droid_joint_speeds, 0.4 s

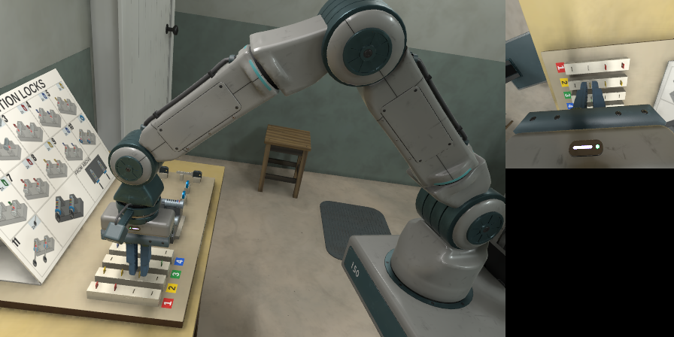R joints -3 42 -14 94 13 46 -94, 606 -67 887, 0 0 -100, 98 -21 0, 9. Torso joints 519. Base. Camera 572 464 1390, -23 -85 -47, -97 19 14

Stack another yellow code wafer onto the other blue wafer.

[0.00, 0.01, 0.00, 0.00, 0.00, -0.01, 0.00, 0.91, 0.000, 0.000, 0.000, 0.000]
